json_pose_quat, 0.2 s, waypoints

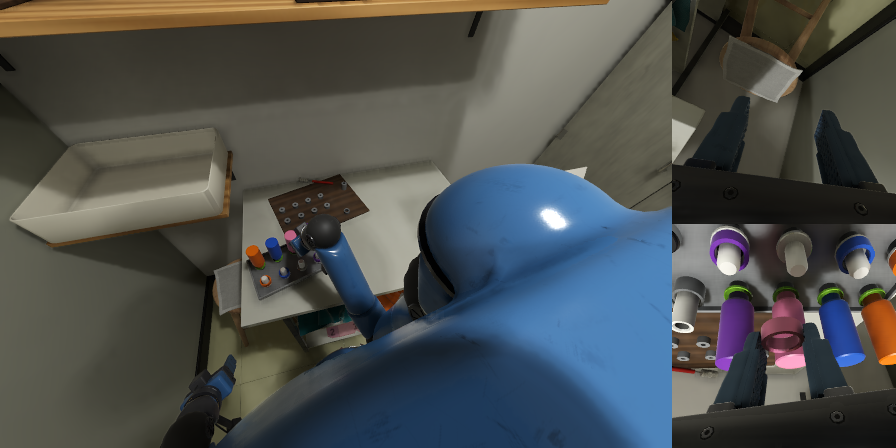R 448 -194 930, 53 3 -85, -9 100 -2, 34. L 326 163 796, 56 -12 -82, 1 99 -14, 58. Base. Head -38 52. Camera 89 -46 1512, 48 -38 -79, -62 -78 0
{"right": {"position": [0.448, -0.194, 0.930], "rotation": [0.278, -0.044, 0.960, 0.005], "gripper": 0.034}, "left": {"position": [0.326, 0.163, 0.796], "rotation": [0.292, -0.016, 0.954, -0.069], "gripper": 0.058}, "base": [0.000, 0.000, 0.000], "head": [-0.669, 0.913]}

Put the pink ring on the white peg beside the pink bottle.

{"right": {"position": [0.438, -0.177, 0.903], "rotation": [0.262, -0.032, 0.965, 0.007], "gripper": 0.028}}
